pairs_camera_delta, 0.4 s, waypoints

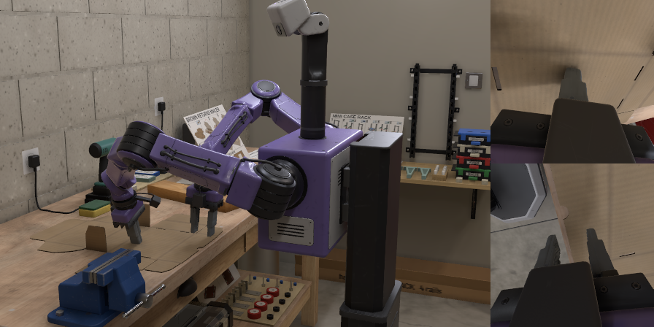R -119 185 1748, -7 97 25, -93 -16 34, 40. L -311 215 1772, 13 84 52, 35 -53 77, 0. Base. Camera 1487, 0 -98 -22

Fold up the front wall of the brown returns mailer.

R: position x=-2 y=+25 z=+8 rotation rx=+0.0 ry=+0.0 rz=-0.1 | L: position x=+0 y=+12 z=+3 rotation rx=-0.3 ry=+0.1 rz=-0.2 | base forward=+0 left=+0 turn_left=+0.0
